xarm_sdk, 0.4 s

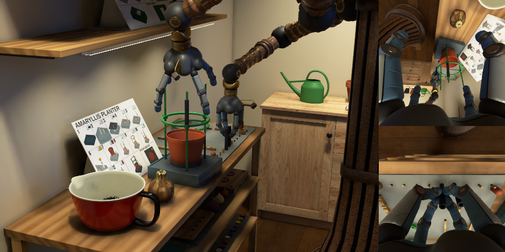R 535 -52 74, 0 0 -100, 60 80 0, 9, tips 0 -14 178, 15 0 178, 0 15 179, -14 0 179. L 404 561 399, 13 -37 -92, 46 85 -28, 195, tips 0 110 179, 110 0 179, 0 -110 179, -110 0 179. Base. Camera -415 1949 775, 48 -83 -29, -86 -50 0
right.set_servo_cartesian([535.3, -52.2, 74.1, 179.9, 0.2, 143.0])
right.set_gripper_position(41)
right.move_thumb(0.0, -13.7, 178.4)
right.move_index(15.2, 0.1, 178.5)
right.move_middle(0.4, 15.3, 178.6)
right.move_ring(-13.9, -0.4, 178.7)
left.set_servo_cartesian([403.8, 560.6, 398.6, -163.1, 16.2, 156.5])
left.set_gripper_position(850)
left.move_thumb(0.0, 109.6, 178.8)
left.move_index(109.9, -0.1, 179.3)
left.move_middle(0.0, -109.5, 179.0)
left.move_ring(-109.9, -0.1, 179.1)
base.move(0.0, 0.0, 0.0)

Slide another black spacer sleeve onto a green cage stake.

right.set_servo_cartesian([531.4, -42.8, 151.2, 179.8, 0.3, 145.1])
right.set_gripper_position(0)
right.move_thumb(0.0, 1.0, 169.4)
right.move_index(-6.2, 0.1, 165.0)
right.move_middle(0.3, -6.1, 165.2)
right.move_ring(8.3, -0.4, 164.6)
left.set_servo_cartesian([403.7, 560.5, 398.7, -163.2, 16.3, 156.5])
left.move_thumb(0.0, 108.9, 179.3)
left.move_index(109.8, -0.1, 179.4)
left.move_middle(0.0, -109.5, 179.1)
left.move_ring(-109.8, -0.1, 179.1)
base.move(-0.1, -0.1, 0.0)
